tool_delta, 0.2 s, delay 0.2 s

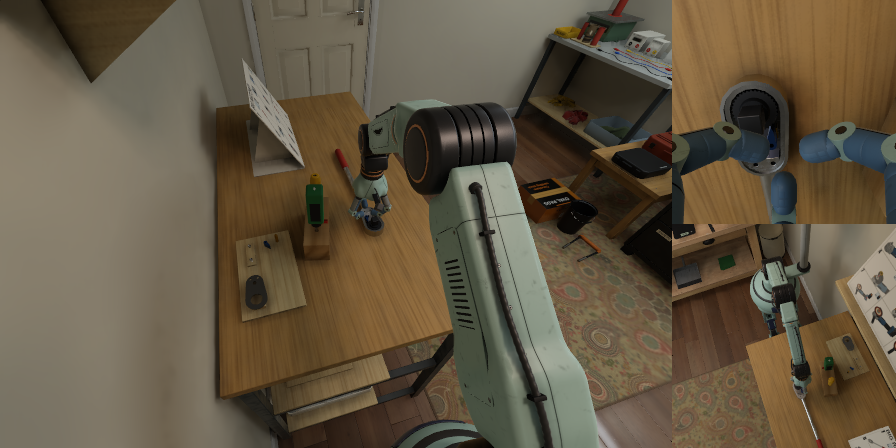R 90 631 612, -1 100 3, -94 -2 34, 24, tips 0 -20 133, 18 10 132, -17 10 133. Base. Head -16 48. Camera 702, 0 74 67, 100 0 0

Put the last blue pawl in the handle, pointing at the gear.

R604483485496495494501t500500500i500500500m500500500 B500500500
